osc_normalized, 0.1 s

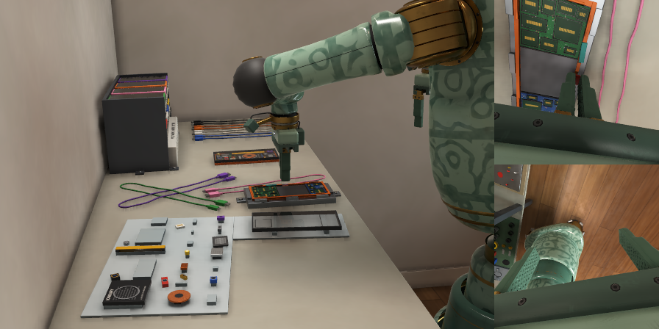R 379 -254 890, -1 0 -100, 0 -100 0, 110. L 506 160 803, 0 0 -100, 82 -57 0, 6. Base. Camera -504 1121 1285, 73 -61 -31, -65 -76 -3

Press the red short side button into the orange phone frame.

[0.000, 0.000, 0.000, 0.000, 0.000, 0.000, -1.00, -0.001, -0.002, -0.013, 0.000, 0.000, 0.000, 0.91, 0.000, 0.000, 0.000]
